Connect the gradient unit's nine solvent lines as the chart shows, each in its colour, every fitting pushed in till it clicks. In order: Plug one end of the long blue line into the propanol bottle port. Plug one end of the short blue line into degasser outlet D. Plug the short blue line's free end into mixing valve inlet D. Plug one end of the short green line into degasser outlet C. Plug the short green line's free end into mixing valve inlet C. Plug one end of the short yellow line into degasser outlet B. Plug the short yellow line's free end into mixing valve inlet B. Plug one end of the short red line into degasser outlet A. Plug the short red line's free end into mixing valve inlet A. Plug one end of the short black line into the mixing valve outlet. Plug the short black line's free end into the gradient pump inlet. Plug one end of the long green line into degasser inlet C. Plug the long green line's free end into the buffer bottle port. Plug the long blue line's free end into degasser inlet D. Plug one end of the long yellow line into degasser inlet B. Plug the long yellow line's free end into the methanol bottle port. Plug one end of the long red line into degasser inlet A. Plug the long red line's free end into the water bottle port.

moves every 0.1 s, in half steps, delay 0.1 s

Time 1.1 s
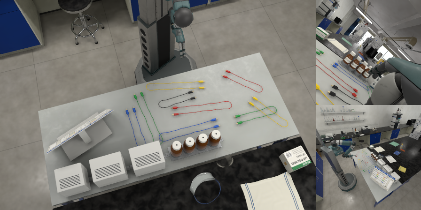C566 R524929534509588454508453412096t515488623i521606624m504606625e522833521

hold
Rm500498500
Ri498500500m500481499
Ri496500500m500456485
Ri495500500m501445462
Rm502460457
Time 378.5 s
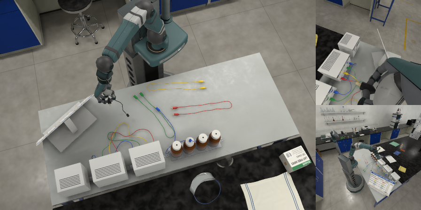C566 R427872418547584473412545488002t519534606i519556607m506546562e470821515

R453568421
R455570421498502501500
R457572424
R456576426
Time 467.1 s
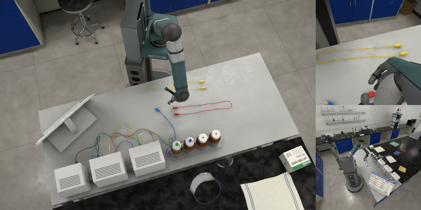C566 R505962464448585491554541574014t517527606i517567608m506543574e506837498

R431528475540510499500
R435538477541508496500
R444548478540508494500
R463558485533504494500
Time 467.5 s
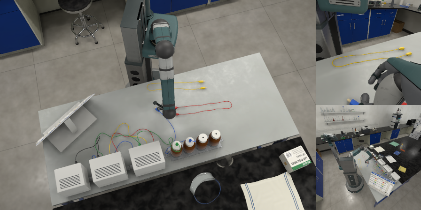C566 R489968460450584520559517579014t517527606i517567608m506543574e497854483

R483562490523500494500
R498542497510498498500
hold
hold
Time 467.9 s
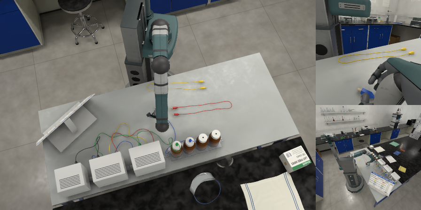C566 R484979458453581536561500579014t517527606i517567608m506543574e492872474

R501500502500500500500
R500500500
hold
hold
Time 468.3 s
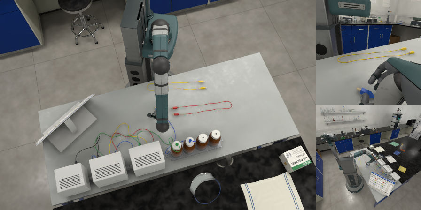C566 R484979458453581536561500580014t517527606i517567608m506543574e492872474

hold
R503510508
R505520514500498500500
R505528511
R502530503
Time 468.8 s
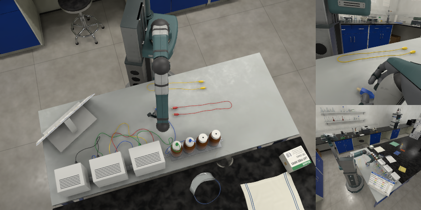C566 R484981460453581536560500580014t517527606i517567608m506543574e493874474

R500528500
R498520501
R498510501
Rt500505501i501496501
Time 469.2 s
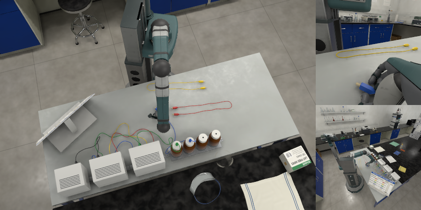C566 R485986460453581535560500580014t518527606i517567607m506543574e493877473

Ri500496501
Ri500496501
Rt499502500i500496500
Ri500496501
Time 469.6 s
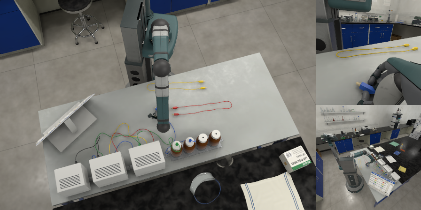C566 R484986460453581535560500580008t519531606i518564607m506543574e493877473

Rt498502500i500496501
Rt498503500i500496501
Rt499499500i499500500
Rt499502499i500498499m501500499
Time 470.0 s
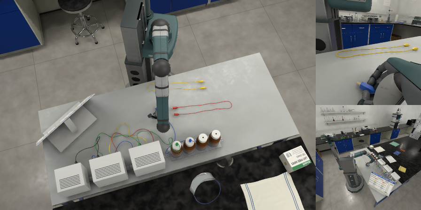C566 R484986460453581535560500580005t519532606i518561607m506543574e493877473

Rt500504498i501496498m501500497
Rt500505498i501495498m500500497
Rm500500497
Rm500500497
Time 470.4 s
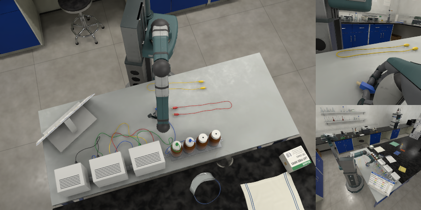C566 R484986460453581535560500580004t519533605i519560606m506543571e493877473

Rt499504499m500500497
hold
R501502502t499506498i500494499m500500497
R501494502t500513494i502488495m500500497
R502482499498500501500t501519490i503483491
